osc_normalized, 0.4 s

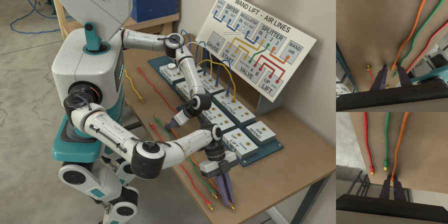R 555 -371 817, 29 -50 -82, 87 50 0, 12. L 344 13 817, -46 35 -82, -61 -79 0, 35. Base. Camera 344 -983 1783, -1 75 -67, 100 2 0

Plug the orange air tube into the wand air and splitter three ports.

[0.000, 0.000, 0.000, 0.000, 0.000, 0.000, 1.00, 0.000, 0.000, 0.000, 0.000, 0.000, 0.000, 1.00, 0.000, 0.000, 0.000]
